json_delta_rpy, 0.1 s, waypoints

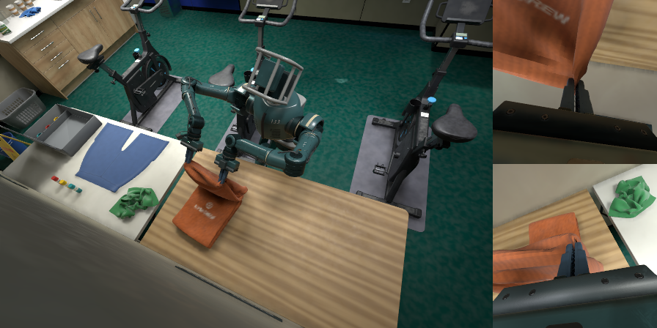R 528 -203 1111, 70 8 -71, 11 -99 -1, 3. L 506 23 1110, 71 8 -70, -12 99 -1, 5. Base. Camera 736 542 2079, -33 -42 -85, -64 76 -13

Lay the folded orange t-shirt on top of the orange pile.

{"right": {"position": {"x": 27.5, "y": 4.0, "z": -30.8}, "rotation": {"roll": 0.5, "pitch": 0.4, "yaw": -0.2}, "grip": 0.01}, "left": {"position": {"x": 27.3, "y": 5.4, "z": -30.4}, "rotation": {"roll": 0.4, "pitch": 0.8, "yaw": -0.2}, "grip": 0.03}, "base": {"forward": 0.1, "left": -0.5, "turn_left": 0.0}}
